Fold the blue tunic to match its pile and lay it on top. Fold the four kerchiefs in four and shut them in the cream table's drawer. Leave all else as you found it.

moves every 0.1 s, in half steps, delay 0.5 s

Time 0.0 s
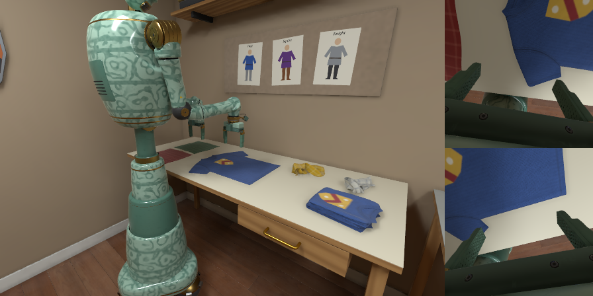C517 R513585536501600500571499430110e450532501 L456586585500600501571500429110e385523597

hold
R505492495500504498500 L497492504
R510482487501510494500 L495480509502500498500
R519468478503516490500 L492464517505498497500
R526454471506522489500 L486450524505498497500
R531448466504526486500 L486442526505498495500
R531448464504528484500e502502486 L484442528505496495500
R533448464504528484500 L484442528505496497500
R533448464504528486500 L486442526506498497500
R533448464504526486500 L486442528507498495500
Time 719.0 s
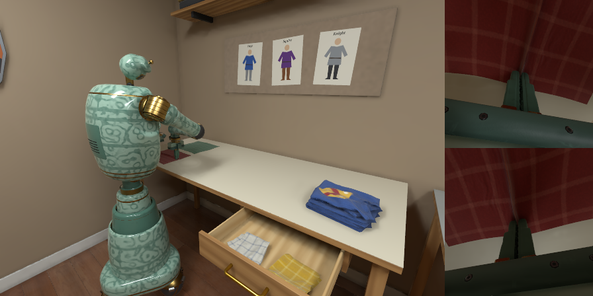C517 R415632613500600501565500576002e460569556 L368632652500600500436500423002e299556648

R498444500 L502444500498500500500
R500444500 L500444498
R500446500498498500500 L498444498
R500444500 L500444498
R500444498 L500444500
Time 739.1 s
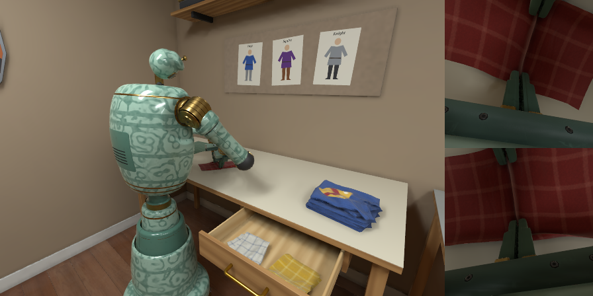C517 R495631567486592535592499540002e522587479 L485631589511596474408501461003e407573603

hold
hold
L497506504
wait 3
L499508504
hold
L497506504
R500508500
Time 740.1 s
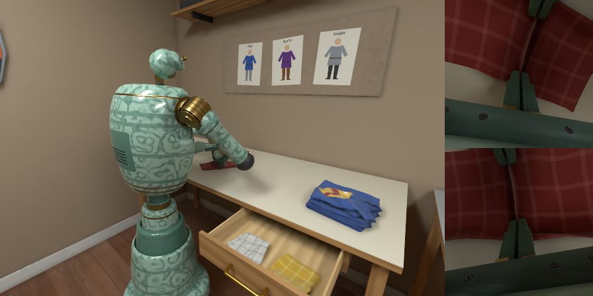C517 R495631567485592535592499540002e522587479 L485631589512596474408501461002e407573603

hold
R500506498
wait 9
L497508504
hold
L497506506
hold
hold
hold
hold
hold
hold
hold
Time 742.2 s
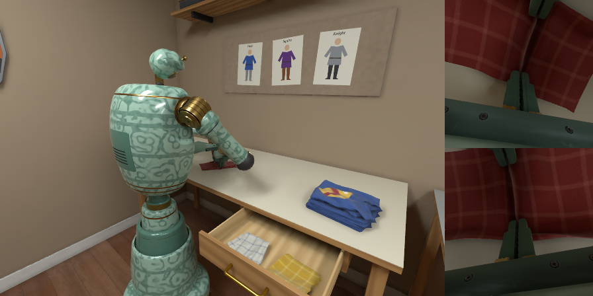C517 R495631567486592535592499540002e522587479 L486631589512596474408501461002e407573603

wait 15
R500508498498500500506 L497508504502500502510
L497506504502500502507
R500506500
L500502500500500500497
hold
L500502500500500500506
hold
R500506498
R500506498500500500508 L500502500500500500508
L500504500
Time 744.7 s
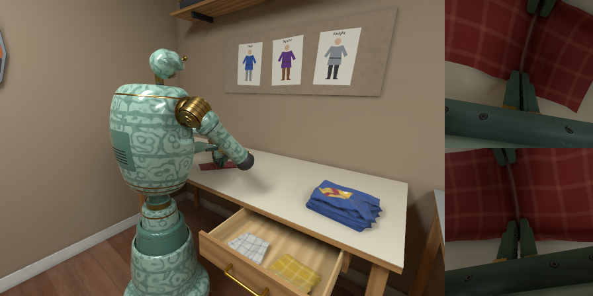C517 R495631567486593535592499540006e522587479 L485632589511596475408500461002e407573603

hold
L500506500
hold
L500506500500500500497
L500506500500500500496
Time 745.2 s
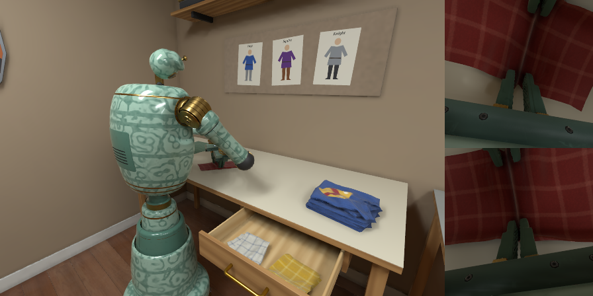C517 R495631567486593535592499540014e522587479 L485632589511596474408500461015e407573603

hold
L500506500500500500503
hold
R500506500500500500507 L498506500500500500507
hold
hold
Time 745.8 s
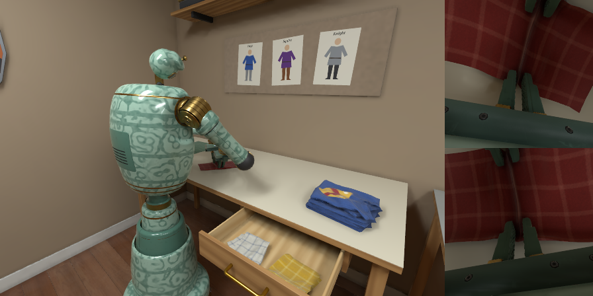C517 R495631567486592535592499540014e522587479 L485632589511596474408500461011e407573603

R500506498498500500500
R500506498498500500508 L498506500500500500508
hold
R498506500
hold
R498506500500500500507 L498506500500500500507
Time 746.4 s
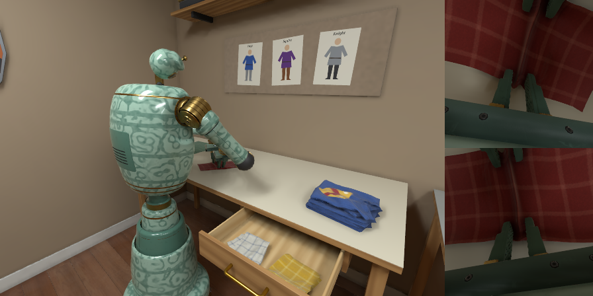C517 R495631567485592535592499540021e522587479 L485632589511596474408500461021e407573603

hold
hold
hold
R498504498498500500507 L498506500502500500507
hold
R498506500 L498506500500500500500
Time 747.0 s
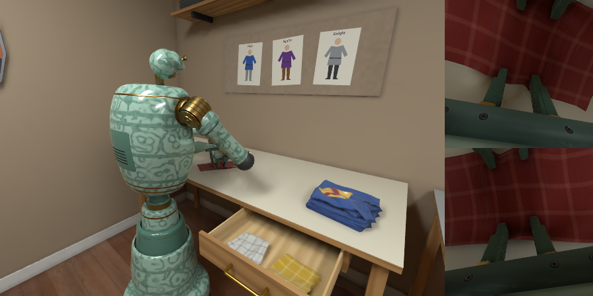C517 R495631567486592535592499540035e522587479 L486632589511596474408500461035e407573603

hold
R500506500500500502507 L498506500500500500506
hold
hold
hold
R500506500498500500504 L498506500500500500504
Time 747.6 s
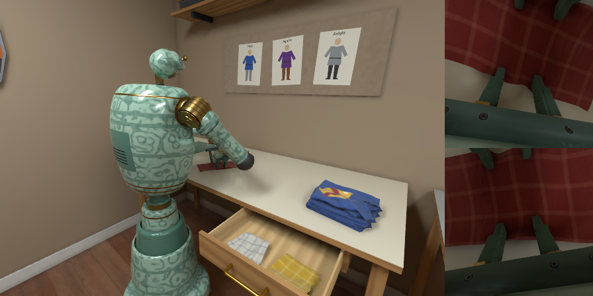C517 R495631567486593535592499540041e522587479 L486632589511596475408500461042e407573603

hold
hold
R500506500500500500500
hold
hold
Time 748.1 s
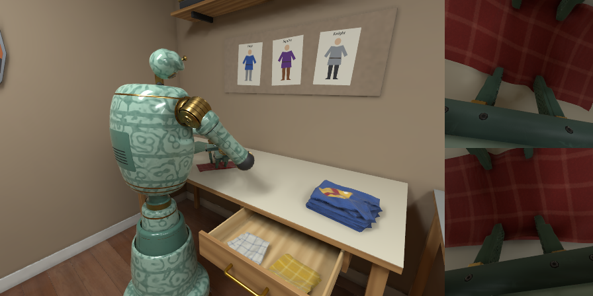C517 R495631567485592535592500540052e522587479 L485632589511596474408500461051e407573603

R500502500 L498500498
R500500500 L499496496
R500498500 L501494496
R500496498500500502500 L503492492500502500500
R500494498 L503496490
R502496498502502500500 L504500488498504500500
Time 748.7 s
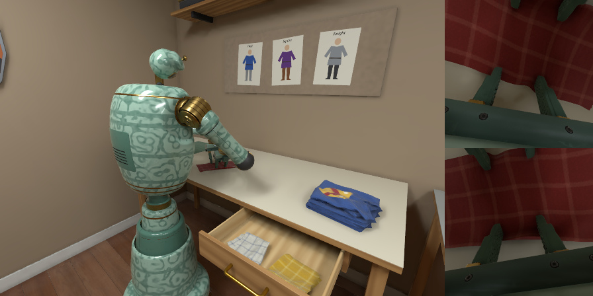C517 R495631567485593535592499540052e522587479 L485632589511596474408500461052e407573603

hold
hold
hold
R498502500 L500502498
R498506500 L500506498
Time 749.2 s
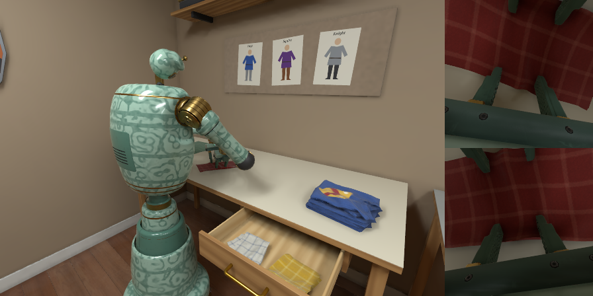C517 R495631567485592535592500540052e522587478 L486631588511596474408500462052e408573603

R500508500 L500508500
R500508500 L498508500
R500510498 L498510500
hold
hold
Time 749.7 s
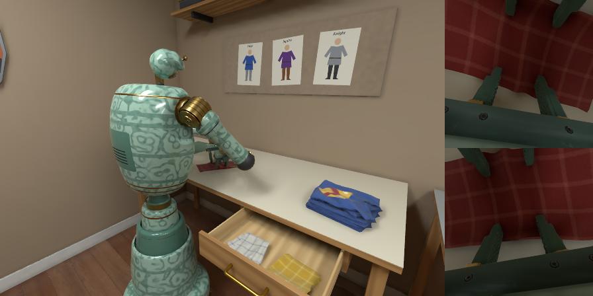C517 R495631567485592536592500539052e522587478 L486632587510596473407500463052e408573602

L498510500500500500500
hold
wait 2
R500508500
L498508500
hold
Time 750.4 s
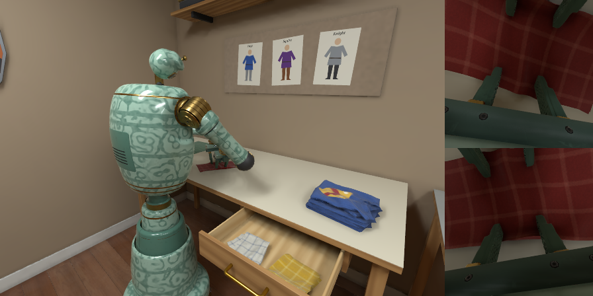C517 R495631567485592536592499539052e522587478 L486632587511596473407500463052e408573602

hold
hold
L498510500
R500508498500498502494 L498510500500500500495
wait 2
R498510500 L500508502
R498510500498500500494 L500508502500500500493
hold
R500508500498500502500 L498510500
hold
R500510500498500500494 L498508500502500500494
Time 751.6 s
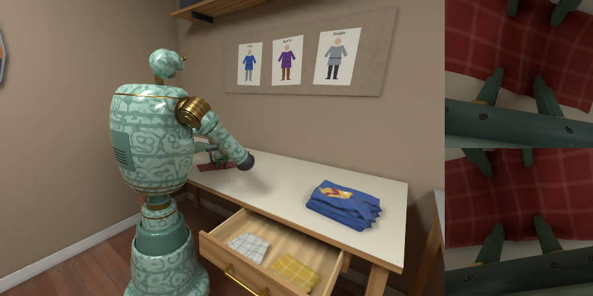C517 R495631567485592537592500540046e522587477 L486632587511596473407500463047e408573602

hold
R498508498 L500510502500500500500
hold
R500508500498500502495 L500508502500500500495
R500510500
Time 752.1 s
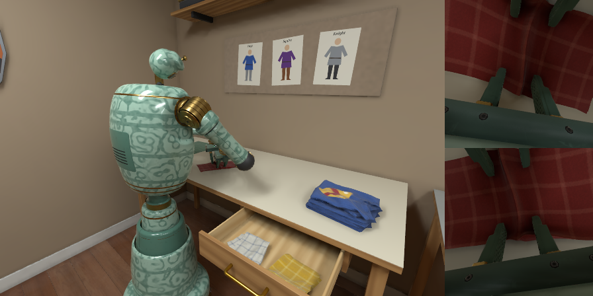C517 R495631567485592536592499539035e522587478 L486632587511596473407500462034e408573602

hold
hold
L498510500
hold
R500508498
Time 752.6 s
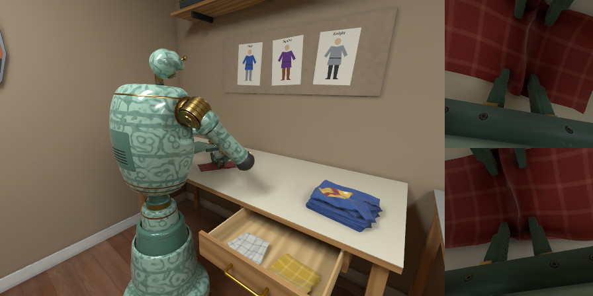C517 R495631567485592536592500539030e522587478 L486632587511596473407500462029e408573602

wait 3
R500510500
R500510500500500500493 L500508502500500500494
hold
L500510500
R500508498
R500508498498500502493 L498510502502500502492
L498508502
R500510500 L500508500500500500500
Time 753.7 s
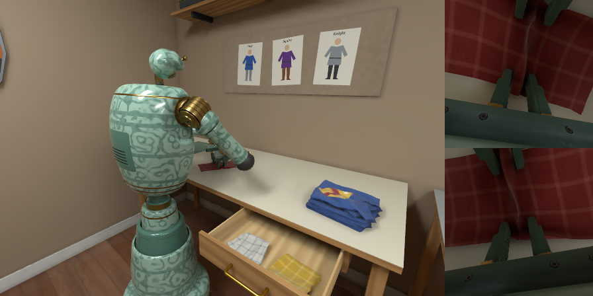C517 R495631567485592537592499539023e522587478 L486632587511596473407500462024e408573602

hold
R498510498498500500493 L498510502500500500494
hold
hold
hold
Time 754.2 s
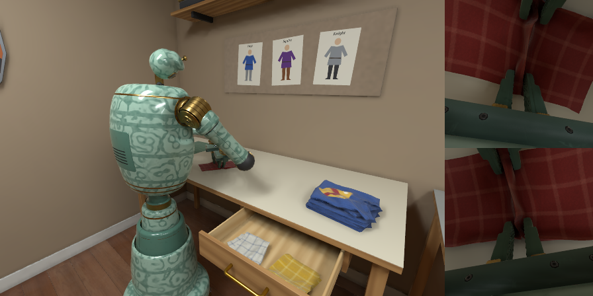C517 R495631567484592536592500539017e522587478 L486632587511596473407500462016e408573602

R500510500498500500495 L500508502502500500494
R500510500498500500495 L500510502502500500494
L500510502500500500495
L498508502500500502495
L498508502500500502495
R500508498 L500510500
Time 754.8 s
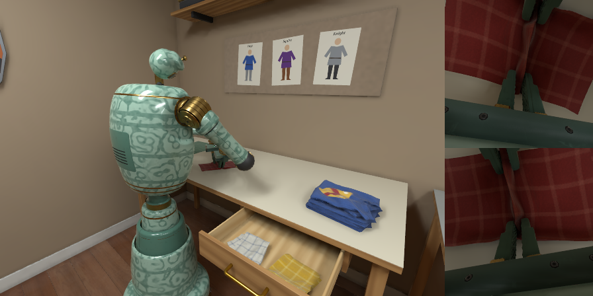C517 R495631567485592536592500539010e522587478 L486632587511596473407500462012e408573602

hold
R500510500
L498508502
hold
hold
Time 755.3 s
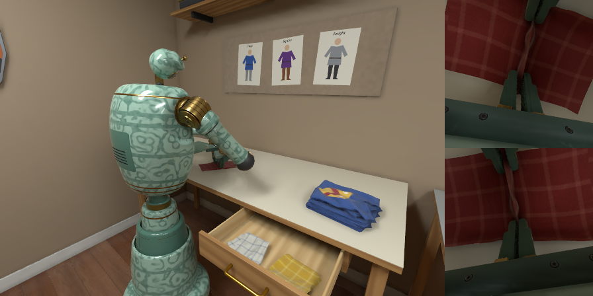C517 R495631567485592536592500539003e522587478 L486632587511596473407500462008e408573602

L500510502
hold
R500508500
hold
R500510500
L498508502
hold
hold
L498510500
R500508498
hold
R500510500
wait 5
R500508500 L500508502
hold
L498510502
R500510500
hold
hold
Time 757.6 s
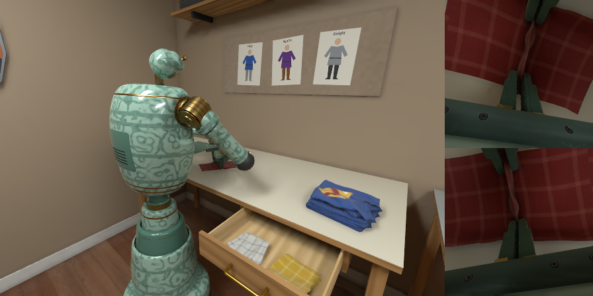C517 R495631567485592536592500539003e522587478 L486632587511596473407500462008e408573602

hold
hold
hold
hold
R500508498
hold
R500510500
L498508502
hold
hold
L498510502
hold
R500508500
hold
R500510500
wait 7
R500504500 L498504500
R500496498 L498496500
R500486500 L500486502
R500478500 L500476500
R498474498 L498474498
R500474498 L498476500
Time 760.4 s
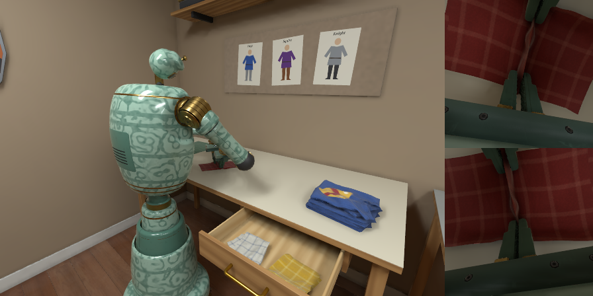C517 R495631567485592536592500539003e522587478 L486632587511596473407500462008e408573602

R500480500 L500478500
R500486500 L500484500
R500492500 L500492500
hold
hold
